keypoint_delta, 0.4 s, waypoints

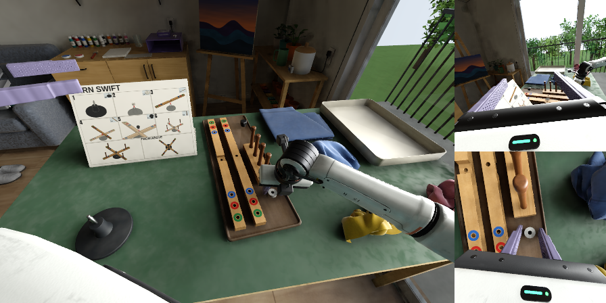R 154 513 343, 2 95 32, 100 0 -7, 44. L -337 150 395, 84 7 54, 54 0 -84, 128. Base. Head 22 44. Camera 539, 0 69 72, 100 0 0

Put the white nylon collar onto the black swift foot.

R500500500543500496456500503 B500500500
